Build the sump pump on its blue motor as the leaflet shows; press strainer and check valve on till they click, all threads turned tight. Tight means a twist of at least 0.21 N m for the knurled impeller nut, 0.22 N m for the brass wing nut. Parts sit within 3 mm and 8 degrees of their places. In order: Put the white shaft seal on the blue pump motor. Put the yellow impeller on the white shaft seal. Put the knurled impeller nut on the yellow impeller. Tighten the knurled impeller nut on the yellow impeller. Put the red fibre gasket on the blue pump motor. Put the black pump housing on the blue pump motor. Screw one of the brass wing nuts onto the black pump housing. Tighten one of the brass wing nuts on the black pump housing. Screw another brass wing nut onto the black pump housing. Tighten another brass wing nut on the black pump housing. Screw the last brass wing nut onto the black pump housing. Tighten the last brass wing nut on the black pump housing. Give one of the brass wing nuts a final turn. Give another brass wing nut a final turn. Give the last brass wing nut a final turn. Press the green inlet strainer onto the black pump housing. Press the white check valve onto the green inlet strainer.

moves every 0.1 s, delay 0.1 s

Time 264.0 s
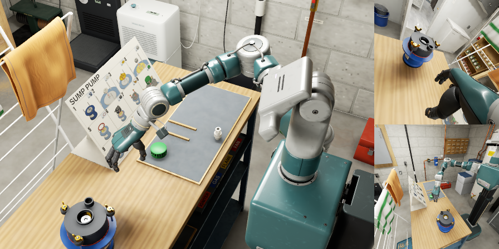C544 R455756484500600500409500458072t515503625i523590625m506591625r490540566l479539560e551687521

R524529552500501500500e530517506
R524528552500502500500e526516504
R524528551e525515503
R523528549501501500500e520516501
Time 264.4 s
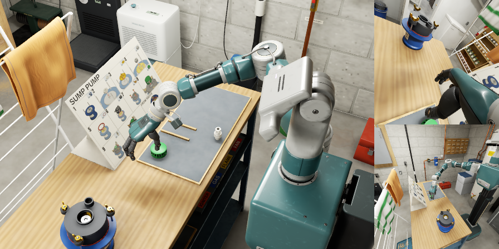C544 R464768506500600499408500460072t515503625i523590625m506591625r490540566l479539560e562693523

R520526543501501500500e514516500
R516521534e507511500
R511517521
R506509512
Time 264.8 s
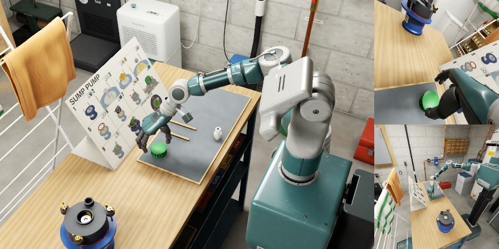C544 R471778521500600500408500461072t515503625i523590625m506591625r490540566l479539560e566698523

R503504504
hold
hold
R500499498
hold
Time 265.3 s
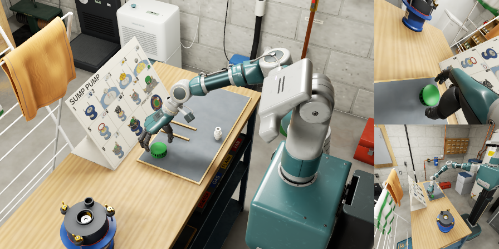C544 R471779522500600500408500461072t515503625i523590625m506591625r490540566l479539560e567699523

hold
hold
hold
R500499498
R500498498
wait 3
R501501498
R501504498
